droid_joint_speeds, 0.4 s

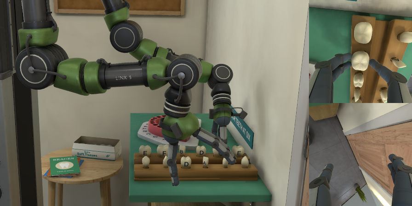R joints 6 -4 101 0 -107 0, 488 -264 169, 50 -5 -87, 86 -9 50, 126, tips 0 -75 146, 12 74 147, -12 74 147. L joints 1 16 59 42 -73 86, 549 157 64, 0 0 -100, 16 -99 0, 40, tips 0 29 145, 12 -28 147, -12 -28 147. Torso joints 845. Base. Camera 473 -1195 581, -10 96 -27, 99 11 2

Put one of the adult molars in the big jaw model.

[0.00, 0.00, 0.00, 0.00, 0.00, 0.00, 0.00, 0.000, 0.000, 0.000, 0.000, 0.000, 0.000, 0.000, 0.000, 0.000, 0.00, 0.01, -0.02, 0.00, 0.01, -0.01, 0.83, 0.000, -0.016, -0.004, 0.000, 0.013, -0.003, 0.000, 0.012, -0.003, 0.000, 0.000, 0.000, 0.000]
